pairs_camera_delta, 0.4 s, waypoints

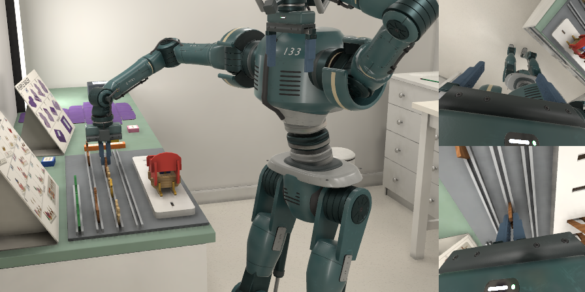R -367 48 1890, 2 96 27, 97 -9 24, 7. L 162 -190 1352, 1 96 28, -62 -21 75, 110. Base. Camera 620, -1 -96 -27

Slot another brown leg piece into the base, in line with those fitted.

R: position x=+0 y=-10 z=-3 grip=-7 | L: position x=+0 y=+0 z=+0 | base forward=+0 left=+0 turn_left=+0.0
